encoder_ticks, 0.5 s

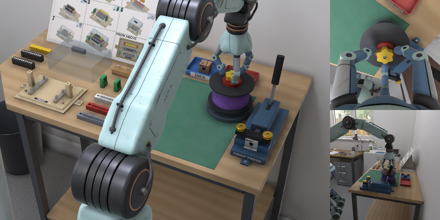R joints 24 48 59 3 66 90, 585 -258 133, 1 0 -100, -42 -91 0, 47, tips 0 -32 146, 28 16 146, -27 16 146. Torso joints 283. Base. Camera -693 -142 1024, 78 5 -63, 6 -100 0
2316,2597,2719,2086,2795,3072,47,0,-32,146,28,16,146,-27,16,146,283,0,0,2048

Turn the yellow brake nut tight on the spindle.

2317,2599,2716,2089,2798,2305,48,0,-33,147,28,16,146,-28,16,146,283,0,0,2048
